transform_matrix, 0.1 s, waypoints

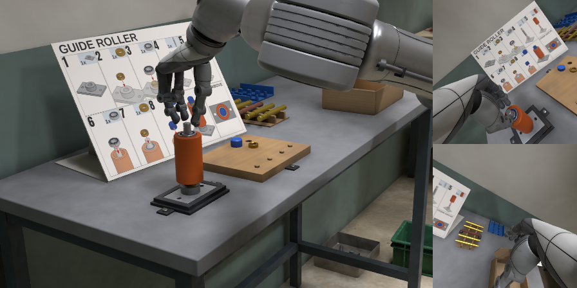R 609 -159 326, 0 0 -100, 98 -18 0, 104, tips 9 -10 133, 25 112 135, 7 113 135, -11 113 131. L 534 409 158, 3 0 -100, -100 -2 -3, 22, tips 15 -32 135, 25 -68 135, 7 -72 136, -11 -43 71. Camera -243 1112 446, 67 -67 -31, -71 -70 -4
right matrix: 0.180 0.984 -0.001 0.609 0.984 -0.180 0.001 -0.159 0.001 -0.001 -1.000 0.326; gripper: 0.104; thumb: 0.009 -0.010 0.133; index: 0.025 0.112 0.135; middle: 0.007 0.113 0.135; ring: -0.011 0.113 0.131
left matrix: 0.018 -0.999 0.030 0.534 -1.000 -0.018 0.001 0.409 -0.001 -0.030 -1.000 0.158; gripper: 0.022; thumb: 0.015 -0.032 0.135; index: 0.025 -0.068 0.135; middle: 0.007 -0.072 0.136; ring: -0.011 -0.043 0.071

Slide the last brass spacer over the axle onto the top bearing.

right matrix: 0.180 0.984 -0.001 0.609 0.984 -0.180 0.002 -0.159 0.002 -0.001 -1.000 0.325
left matrix: 0.018 -1.000 0.020 0.534 -1.000 -0.018 -0.002 0.408 0.002 -0.020 -1.000 0.172; gripper: 0.020; index: 0.026 -0.068 0.135; middle: 0.007 -0.069 0.136
